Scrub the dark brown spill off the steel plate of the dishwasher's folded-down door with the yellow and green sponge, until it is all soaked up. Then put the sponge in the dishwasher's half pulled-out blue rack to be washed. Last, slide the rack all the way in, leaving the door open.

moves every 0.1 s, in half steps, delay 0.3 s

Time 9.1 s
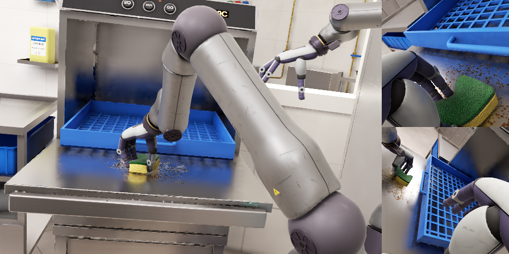C514 R573532528488599503404488526106t516488636i528615637m506616638r482616634 L475592507506598519584506446040t516483638i525424638m505428639r487432635

L500506545
L499504538
L501504540
L501506540501502499500
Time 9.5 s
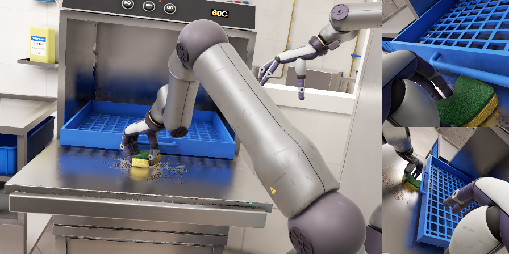C514 R573532528488599503404488526106t516488636i528615637m506616638r482616634 L475593519506598519584506446040t516483638i525424638m505428639r487432635

L502506541501502499500
L501506540503502497500
L501506537504502499500
L502506523
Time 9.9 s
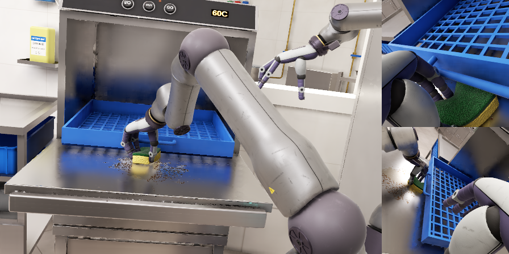C514 R573532528488599503404488526106t516488636i528615637m506616638r482616634 L474593527506598520584506446039t516483638i524426638m506428638r487432635

L504506513501502499500
hold
hold
L522504494493498501500
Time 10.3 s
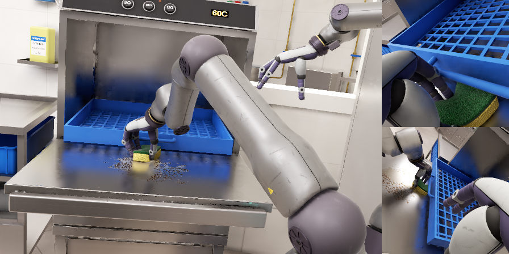C514 R573532528488599503404488526106t516488636i528615637m506616638r482616634 L474593532506597523584507446039t516483638i524426638m505428638r487432635

L543504485490492504500
L561504475491490502500
L567506467496492501500
L571504463
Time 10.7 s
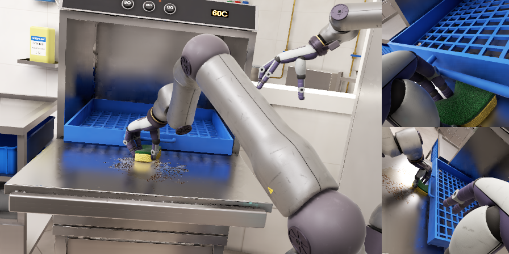C514 R573532528488599503404488526106t516488636i528615637m506616638r482616634 L476593531506597522585507448040t517483638i525424638m506428639r487432635

L571506463
L569506457
L564506451
L556504445
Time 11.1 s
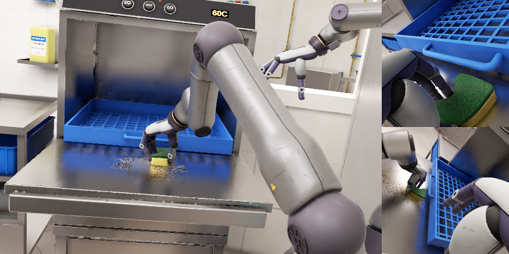C514 R573532528488599503404488526106t516488636i528615637m505616638r482616634 L490593525503598520587507452040t517482638i525423638m505427639r487432635

L544504442
L523504450497500497500
L500506467
L472506490
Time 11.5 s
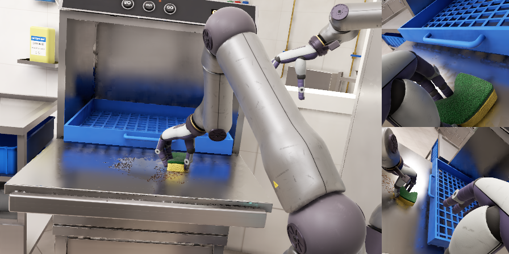C514 R573532528488599503404488526106t516488636i528615637m506616638r482616634 L502592514503598521587507452040t517482638i525423638m506427639r487432635

L450506510
L435506523
L429504529
L429504529
